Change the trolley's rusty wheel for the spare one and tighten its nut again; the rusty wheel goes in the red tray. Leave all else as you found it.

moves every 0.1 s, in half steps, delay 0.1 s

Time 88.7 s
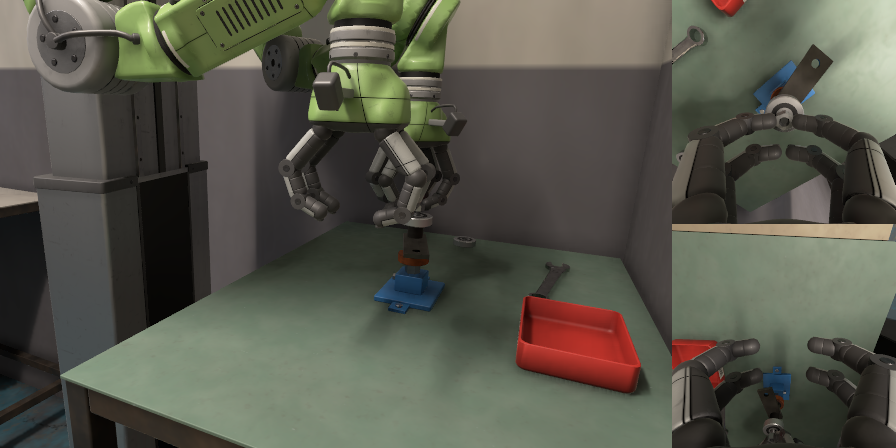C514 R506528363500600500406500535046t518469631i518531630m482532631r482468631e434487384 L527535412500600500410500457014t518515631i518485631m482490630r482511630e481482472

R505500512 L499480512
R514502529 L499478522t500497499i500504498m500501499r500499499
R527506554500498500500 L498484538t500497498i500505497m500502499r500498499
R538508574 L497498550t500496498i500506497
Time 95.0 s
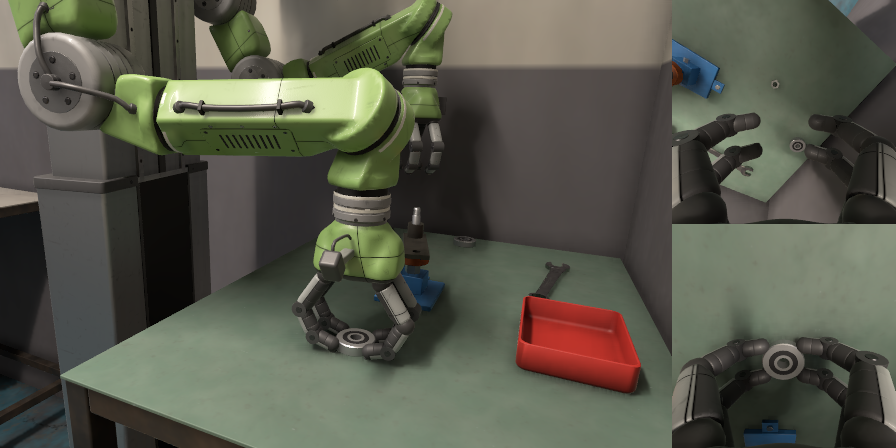C514 R507566368500600500406500534026t518478630i518520630m482521631r482478631e432497382 L536528460500600500486500599047t518532631i518469631m482469631r482531631e465491477

Rt500503499i500493498m500493497r500508497
Rt500500499i500499500m500499500r500501500
Rt500499500i500501500m500501500r500499500
Rt500498500i500502500m500502500r500498500
Rt500497500i500503500m500503500r500497500
Rt500497500i500503500m500503500r500497500
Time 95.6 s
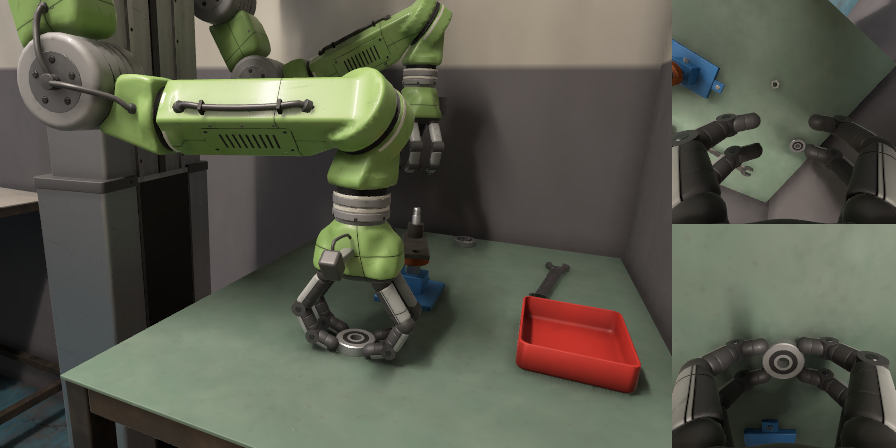C514 R507566368500600500406500534029t518477631i518521631m482522631r482477631e432497382 L536528460500600500486500599047t518532631i518469631m482469631r482531631e465491477

R500492500t500492501i500509500m500509500r500492500
R500476500t500490504i500512504m500512504r500489504
R504454508500498500500t500492503r500491503
R511432523500496500500
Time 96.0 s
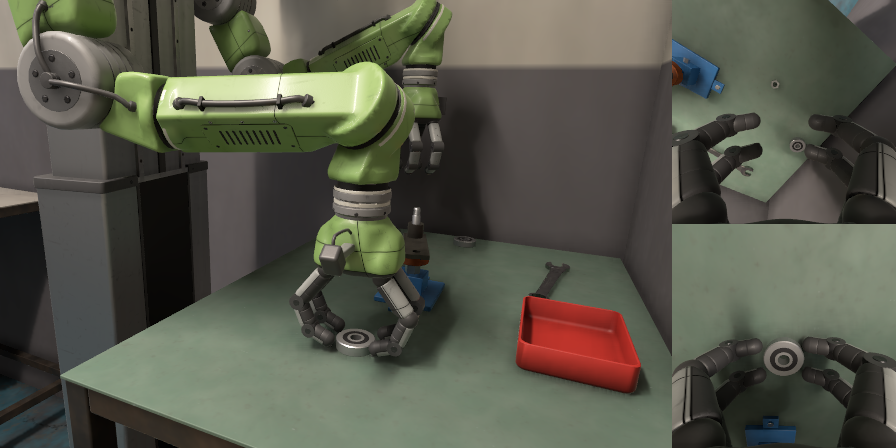C514 R507564368500600500406500535043t518469632i518529632m482529632r482470632e432497382 L536528460500600500486500599047t518532631i518469631m482469631r482531631e465491477

R520418537500494500500t500499501
R529412548500494500500
R537414560502490500500
R544426573502488502500
